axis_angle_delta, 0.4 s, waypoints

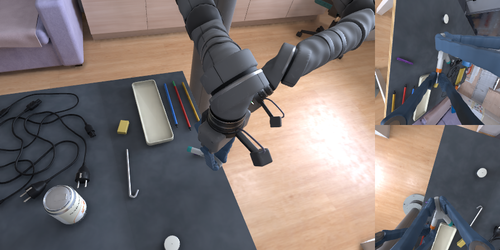R 665 -157 140, 1 8 -100, 56 -83 -6, 12. L 573 -174 142, 15 -74 -66, 15 -64 75, 5. Camera 891 -301 608, -58 16 -80, 16 98 8

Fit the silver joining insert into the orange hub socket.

right position: 0.0 0.0 0.0; rotation: 0.04 -0.34 -0.94 0.1; gripper: 0.0
left position: -0.1 0.1 0.0; rotation: 0.41 0.90 0.15 0.1; gripper: 2.9
